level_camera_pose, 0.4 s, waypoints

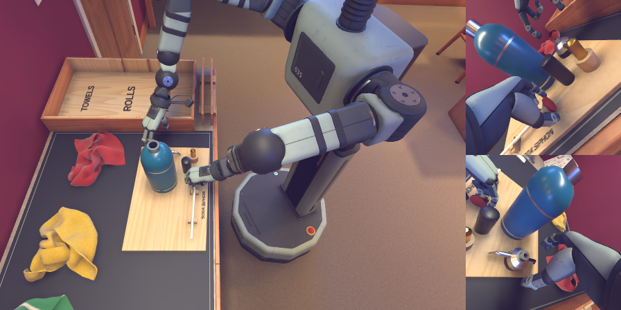R -206 795 595, 0 100 -1, -53 -1 -85, 70, tips 13 -2 104, 20 80 105, 5 81 105, -8 34 56. L -77 869 461, -24 97 -1, 97 24 2, 24, tips 13 -14 105, 13 -65 105, 5 -37 63, -9 -34 55. Base. Camera 1701, 5 83 55, 100 -6 0
R448699399500600499447499415070t500500500i500500500m500500500r500500500 L481717365476597499597524502024t500500500i500500500m500500500r500500500 B500500500

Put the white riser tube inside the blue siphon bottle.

Rm500501500r499500500 L481717365476597499597524502003t500493500i500508500
